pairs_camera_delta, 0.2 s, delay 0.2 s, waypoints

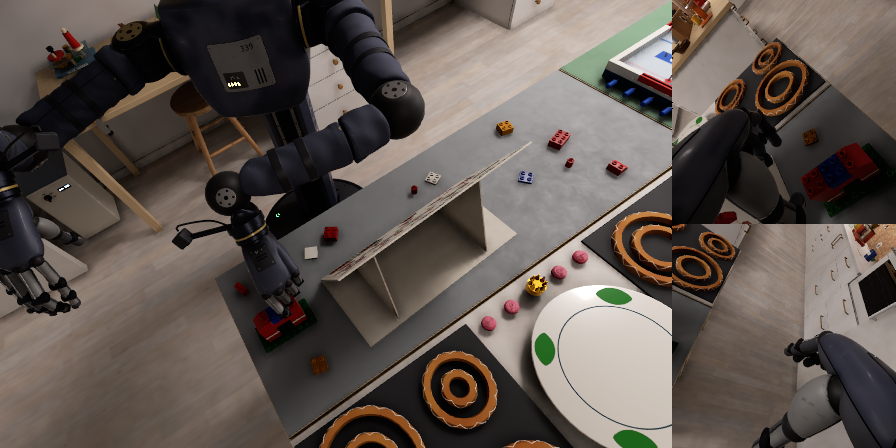R -417 73 598, 17 54 83, 29 78 -56, 96, tips 15 -12 123, 21 106 124, 4 106 125, -13 107 122, -28 104 102. L -105 136 714, 20 54 82, -43 -70 57, 38, tips 15 -9 118, 16 -80 113, 6 -44 74, -10 -41 66, -22 -39 59. Base. Camera 796, -17 -54 -83

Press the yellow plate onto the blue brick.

R: position x=+0 y=+1 z=+0 | L: position x=+26 y=+46 z=-8 rotation rx=+2.6 ry=+4.4 rz=+0.8 grip=-11 thumb thumb_x=+1 thumb_y=-9 thumb_z=-11 index index_x=+0 index_y=+5 index_z=-5 middle middle_x=+0 middle_y=+0 middle_z=+0 ring ring_x=+0 ring_y=+0 ring_z=+0 little little_x=+0 little_y=+0 little_z=+0 | base forward=+0 left=+0 turn_left=+0.0
